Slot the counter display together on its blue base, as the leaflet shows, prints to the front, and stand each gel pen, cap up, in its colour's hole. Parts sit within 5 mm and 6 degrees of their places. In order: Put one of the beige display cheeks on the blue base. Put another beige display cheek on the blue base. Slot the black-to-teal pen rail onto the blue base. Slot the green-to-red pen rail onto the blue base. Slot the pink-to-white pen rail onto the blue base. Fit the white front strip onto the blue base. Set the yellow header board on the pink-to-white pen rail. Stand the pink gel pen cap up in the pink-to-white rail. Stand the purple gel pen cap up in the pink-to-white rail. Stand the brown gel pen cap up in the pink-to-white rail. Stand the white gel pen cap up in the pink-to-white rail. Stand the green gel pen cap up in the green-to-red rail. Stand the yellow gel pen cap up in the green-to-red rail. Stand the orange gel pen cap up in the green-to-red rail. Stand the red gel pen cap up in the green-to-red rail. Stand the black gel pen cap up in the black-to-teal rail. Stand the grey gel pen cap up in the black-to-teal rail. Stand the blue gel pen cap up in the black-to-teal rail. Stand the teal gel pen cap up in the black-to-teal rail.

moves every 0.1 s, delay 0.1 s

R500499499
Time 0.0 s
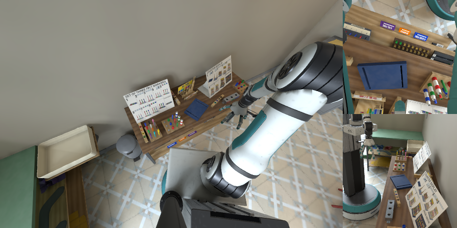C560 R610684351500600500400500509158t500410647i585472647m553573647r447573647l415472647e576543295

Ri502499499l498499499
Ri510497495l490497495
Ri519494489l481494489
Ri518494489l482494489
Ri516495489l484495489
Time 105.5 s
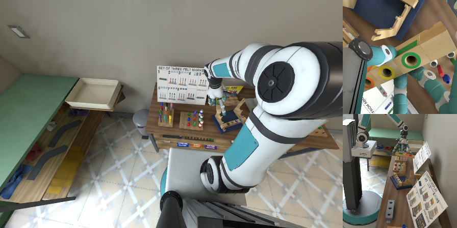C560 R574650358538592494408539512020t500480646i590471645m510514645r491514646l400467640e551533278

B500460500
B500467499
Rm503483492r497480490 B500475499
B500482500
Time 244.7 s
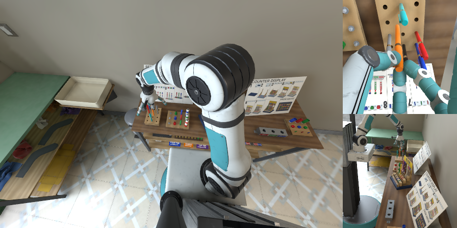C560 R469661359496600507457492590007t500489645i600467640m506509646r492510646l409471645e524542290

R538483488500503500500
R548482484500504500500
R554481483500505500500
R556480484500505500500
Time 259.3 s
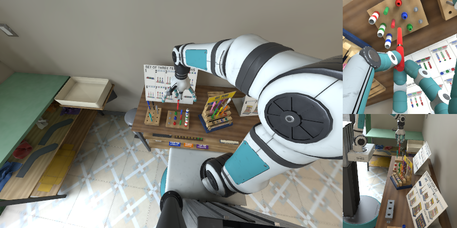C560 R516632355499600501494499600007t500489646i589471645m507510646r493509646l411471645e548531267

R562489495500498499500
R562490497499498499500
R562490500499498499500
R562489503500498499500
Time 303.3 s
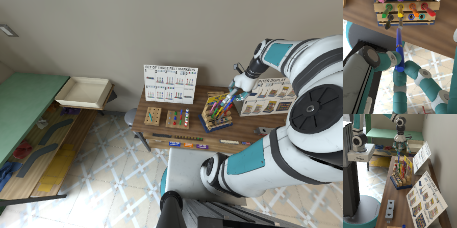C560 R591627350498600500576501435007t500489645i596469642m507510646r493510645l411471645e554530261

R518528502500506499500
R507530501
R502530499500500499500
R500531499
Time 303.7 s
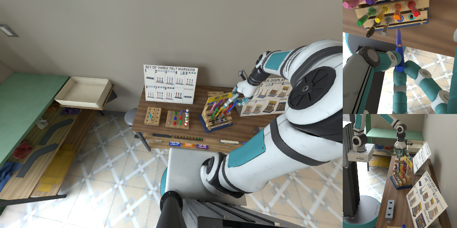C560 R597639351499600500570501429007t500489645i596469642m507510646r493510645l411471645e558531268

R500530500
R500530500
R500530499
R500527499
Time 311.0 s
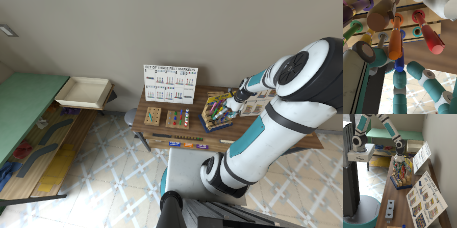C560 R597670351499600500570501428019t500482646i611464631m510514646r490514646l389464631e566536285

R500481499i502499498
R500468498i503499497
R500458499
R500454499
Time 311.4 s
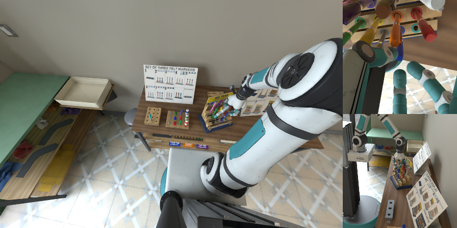C560 R597664351499600500570501428020t500482646i611464631m510514646r489515646l387464629e564534280

R495455499500497500500
R485458500500493500500
R473468500499488500500t500499500
R459487500499482501500
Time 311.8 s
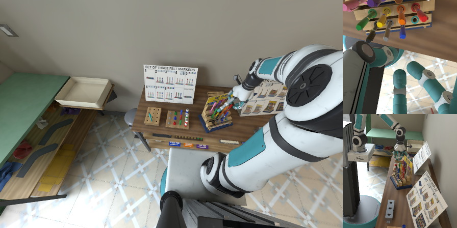C560 R595645351500600501572501431020t500482646i612464630m510514646r489515646l387464629e558531269

R449502500500478501500
R444511500500476500500
R442515500500474500500
R442516500500474501500
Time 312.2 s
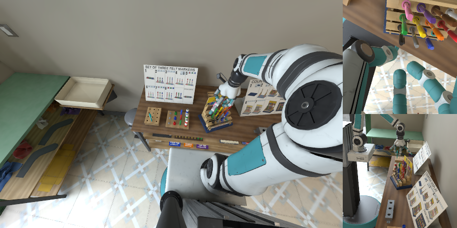C560 R573641351500600500591500458020t500481646i612464630m510514646r489515646l387464629e554530263

R442516500500474501500
R442516500500474501500
R442516501500474501500
R442516501500474502500
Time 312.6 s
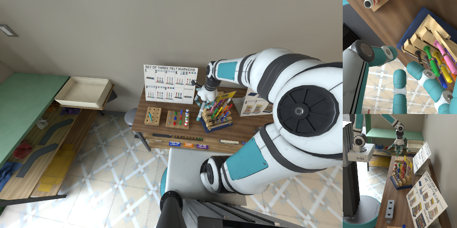C560 R547648351501600500600499497020t500481646i612464630m510514646r489515646l387464629e552530266

R442516501500474502500
R442515500500474501500
R441515500501474501500
R441516500501474501500
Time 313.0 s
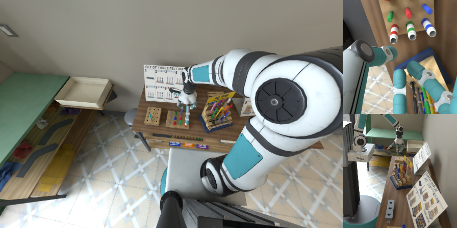C560 R521655351501600499593499536020t500481646i612464630m510514646r489515646l387464629e546532273

R442516501500474501500
R442515501500474502500
R442515501500474502500
R442515500500474501500
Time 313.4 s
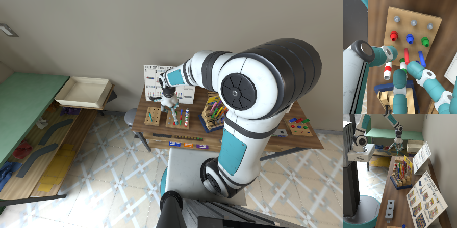C560 R496662351501600500572500569020t500481646i612464630m510514646r489515646l387464629e536536283

R445515500500476501500
R451513500500479501500
R462510500500483501500
R475507500500488501500
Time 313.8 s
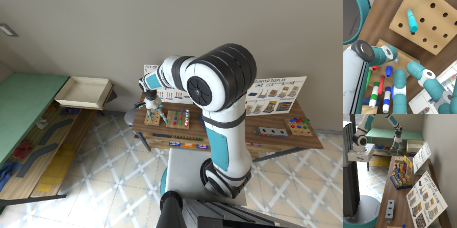C560 R472668351501600500543500590020t500481646i612464630m510514646r489515646l387464629e523542290

R487503500501494501500
R496500500501498501500
R500500499
R501500499
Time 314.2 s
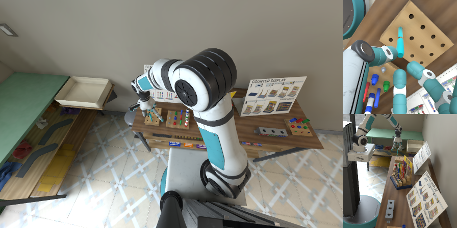C560 R464670351501600500532500595020t500481646i612464630m510514646r489515646l387464629e519545292

hold
R501500499
R501504500500500501500
R501509500
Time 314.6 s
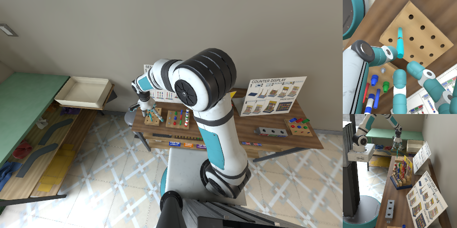C560 R464671352500600500532500595020t500481646i612464630m510514646r489515646l387464629e519545292

R501513500
R501513499
R501510499
R501505499
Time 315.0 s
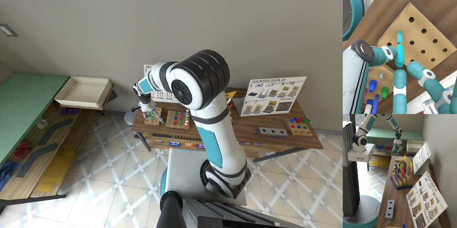C560 R464677352500600500532500595020t500481646i612464630m510514646r489515646l387464629e517547294

R501501499
hold
Rt500501500i501500499m500499500r501499500
Rt500505500m497496500r503496500
hold
Rt500505500m497496500r503496500
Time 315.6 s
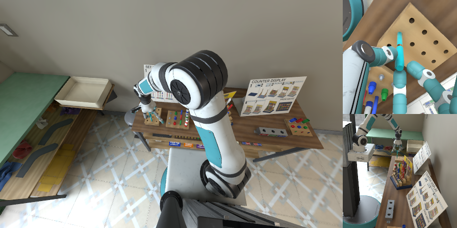C560 R464678352500600500532500595018t500483647i611464631m510514647r490514647l387464629e517548295

Rt500503500
Rt500504498i501499499m498497498r502497498
Rt500507496i499500501m496494496r504494496l503501503
Ri495502504l506502505
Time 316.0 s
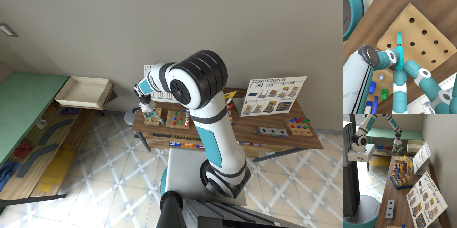C560 R464678352500600500532500595010t500487647i611464631m507510647r492510647l387464629e517548295

Rt500507496i493503506r504495497l507502506
Ri494502505l506502505
Ri494502505m496495497l506502505
Ri494502504l506502505
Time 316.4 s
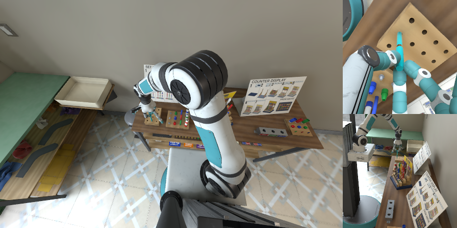C560 R464678352500600500532500595008t500488646i605466636m507509646r493509646l394466635e517548295

Rt500507496i496501503l506502504
Rm496494496r504495496l503501502
R501494499i497501502
R501487499t500508496i499500500r505494496l503501502
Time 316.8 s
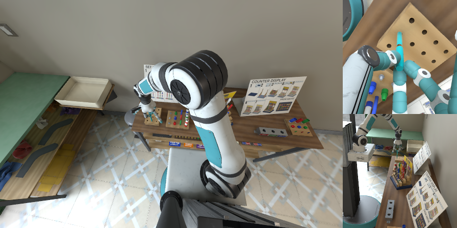C560 R464678352500600500532500595007t500488646i600467640m507509646r493509646l401468640e517548295

R501480499
R502476499i499500500m496494496
R507475498500499500500t500508495i496501502
R512477496i494502503m496493496
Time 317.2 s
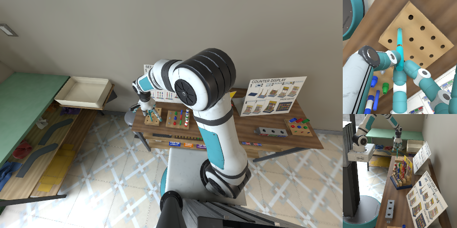C560 R465670352499600500532500595007t500488646i598468640m506509646r493509646l403469642e519545292

R521481493500498500500t500509495
R530484491499497500500i495502502r505493496
R541484488499496500500i496502502m495493495
R551483486500495499500
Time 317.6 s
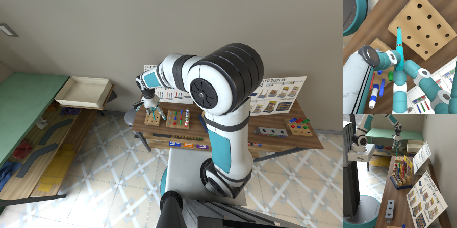C560 R473662349499600500529500596007t500488646i592470643m507509646r493509646l403469642e527539286

R556482485500494499500
R556481485500494500500
R557481487500495500500
R558482489500495499500
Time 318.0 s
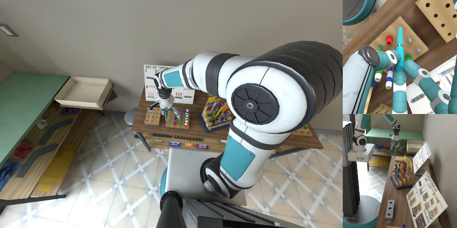C560 R496654344499600500521500598007t500488646i590471645m506509646r493509646l404469642e541532274

R558482491500494499500
R558481494500494499500
R558481496499495498500
R559482498499495498500
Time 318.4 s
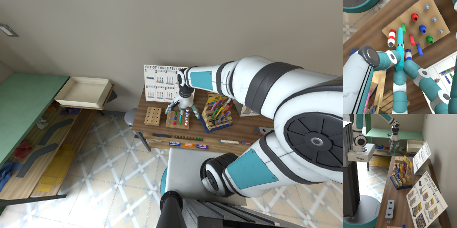C560 R518648341498600500514500599007t500488646i589471645m506509646r493509646l404469642e551530259

R559482501500494499500
R559482503500494499500
R559482505500495499500
R559482507500495499500
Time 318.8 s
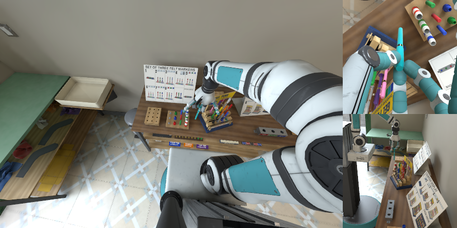C560 R546639341499600500504500600007t500488646i589471645m506509646r493509646l404469642e552530251

R559482509500495498500
R559482511500495498500
R558482513500494499500
R558483515500494499500
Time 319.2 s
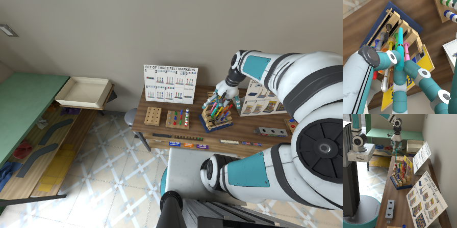C560 R571631345499600500497500600007t500488646i589471645m506509646r493509646l404469642e552530253

R559485516500495499500
R557489516500495499500
R548504513500496499500
R535520509500497499500
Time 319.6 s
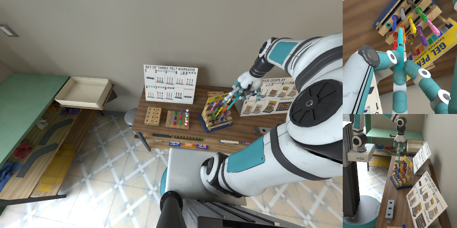C560 R596625351499600500488500599007t500488646i589471645m506509646r493509646l404469642e556530264

R520528505
R509529502
R503529500
R500530500
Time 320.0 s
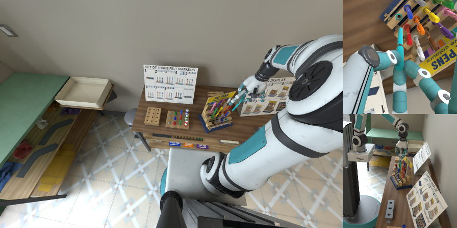C560 R605636354499600499485500599007t500488646i589471645m506509646r493509646l404469642e561532272

R500530499
R500529499500499499500m496493496r505493495
R500529499
R500529499
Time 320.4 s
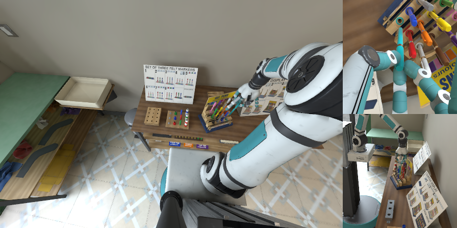C560 R606649354500600499485501599007t500488646i589471645m506509646r493509646l404469642e564534278

R500523499
R500516499
R500508499
hold
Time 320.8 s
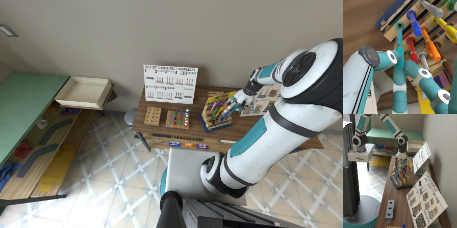C560 R606660354500600499485501599007t500488646i589471645m507509646r493509646l404469642e567536283

hold
hold
R500500498500501500500
R499501497
R499503497
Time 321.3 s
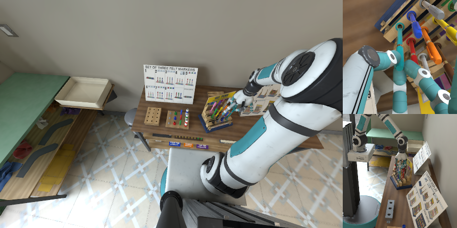C560 R606660354500600499485501599007t500488646i589471645m507509646r493509646l404469642e567536283

R500504498
R500505499
R500505499
R500505499
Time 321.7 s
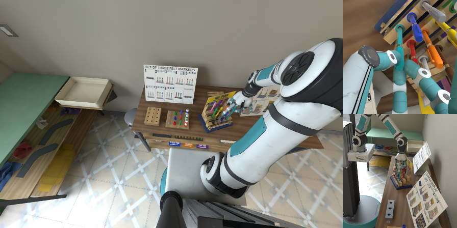C560 R605662353500600499485501599007t500488646i589471645m507509646r493509646l404469642e567536284

R500505499
R500505499
R500505498
R500505498
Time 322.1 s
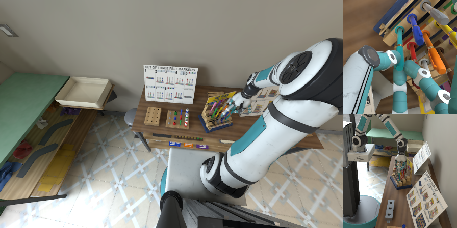C560 R605665354500600499485501599007t500488646i589471645m507509646r493509646l404469642e568537285

R501505499
R501505499
R500504499
R500504499
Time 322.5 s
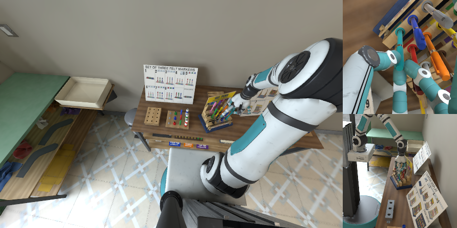C560 R606668353500600499485501599007t500488646i589471645m507509646r493509646l404469642e569537287

R500505499
R500503499
hold
hold
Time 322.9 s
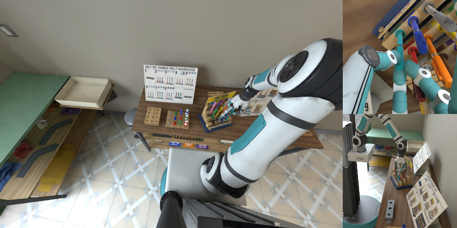C560 R605670353500600499485501599007t500488646i589471645m507509646r493509646l404469642e570538288

Rt500506497m497496498r503496498
Rt500501500m500499500r501499500
Rt500499500m500501500r500501500
Rm500501499r500500499
Rt500499499m501501499r499501499
hold
Rt500496500m502503500r498503500
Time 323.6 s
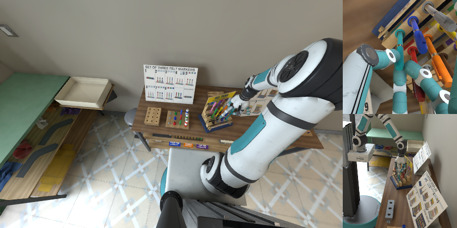C560 R605670353500600499485501599011t500486646i589471645m508510646r492510646l404469642e570538288

Rt500497500
Ri508497496r498503500l495498496
Rt500499500i515495491m501502500l491497493
Ri516495490m501502501r499502501l490497493
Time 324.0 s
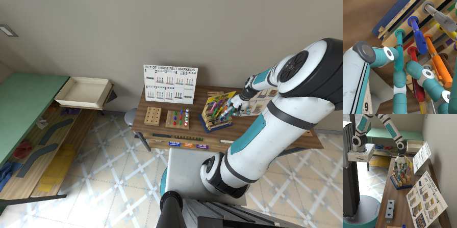C560 R605670353500600499485501599017t500483646i593470643m510513646r490513646l402468641e570538288

Ri514495490l489496491
Ri510497492l492497493
Ri507498494
Rl497499498
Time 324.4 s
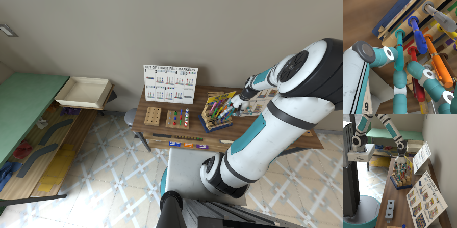C560 R605670353500600499485501599020t500483646i610465632m510514647r489515647l392465633e570538288

R500497499i502499498
R500491499l496499496
R500483499
R500474498
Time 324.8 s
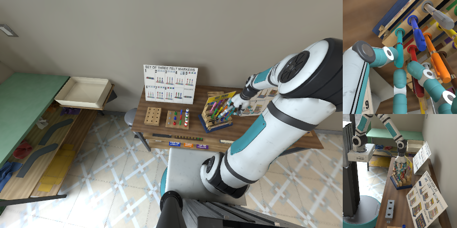C560 R605667353500600499485501599020t500483646i612464629m510515647r489515647l389464631e569537287

R500468496
R500466492
R499468486t500497501m502502500r498502500
R498471477t500493501m504505500r496505500
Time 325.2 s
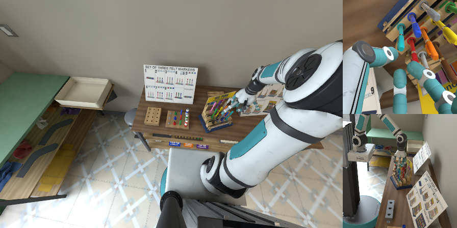C560 R605654351500600500486500599020t500483646i612464629m510515647r489515647l388463629e565534279

R497472469t500490501m506508500r494507500
R496471461t500489500m507509500r494509500
R496471457t500489500m507510500r493510500
R496473459t500489500m507510500r493510500
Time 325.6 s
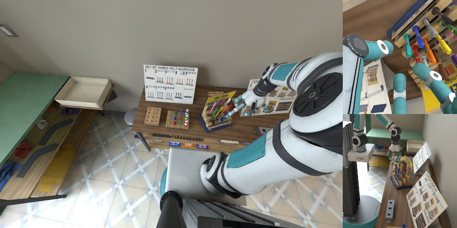C560 R604643339500600500485500599037t500473647i612464629m515521647r485521647l388463629e557530264

R497478466m505507500
R498485477
R499491487
R500496495
